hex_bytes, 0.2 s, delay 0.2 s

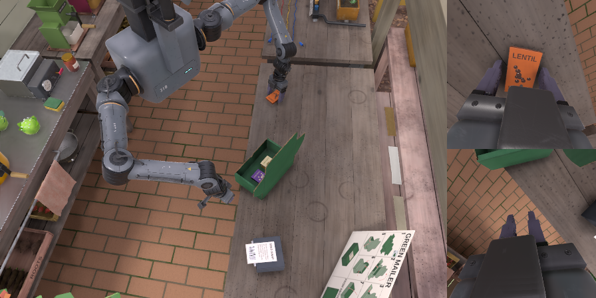R -101 1276 564, 17 97 19, 75 0 -66, 26. L 152 1391 1192, -13 99 -11, -63 0 78, 71. Base. Camera 1408, -8 85 53, 100 9 0

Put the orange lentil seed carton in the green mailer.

800800800800800800B978008008008008008004E8800800800
